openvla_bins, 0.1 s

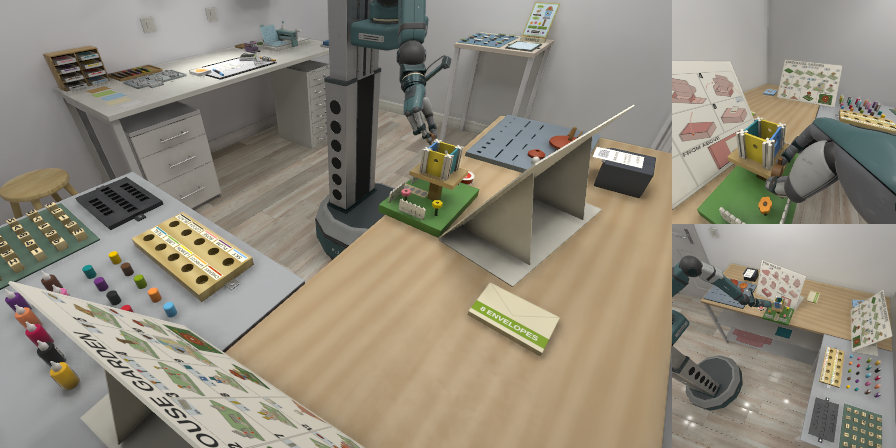R 246 -230 927, 48 86 21, -59 48 -65, 9, tips 15 28 125, 16 61 125, 6 44 69. Base. Camera 1357, -2 -79 -62

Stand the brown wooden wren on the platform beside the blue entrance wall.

128 130 116 127 126 127 0 128 128 128 128 128 128 128 128 128 128 128 128
